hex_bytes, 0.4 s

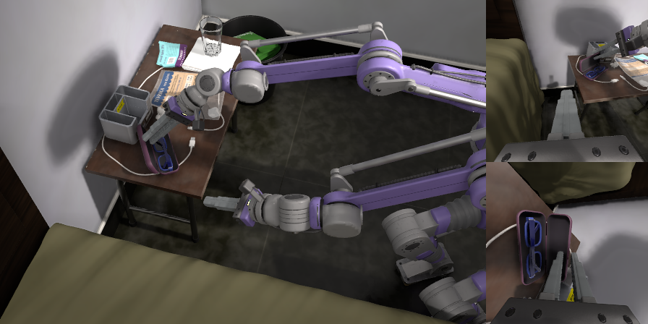R -240 1110 873, -72 65 -26, -62 -76 -18, 15. L -69 1083 656, -81 45 38, 37 -13 92, 0. Camera 1194, 1 81 58, 100 -1 0

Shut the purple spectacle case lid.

805803829800800800D027FF802802800800800FFF
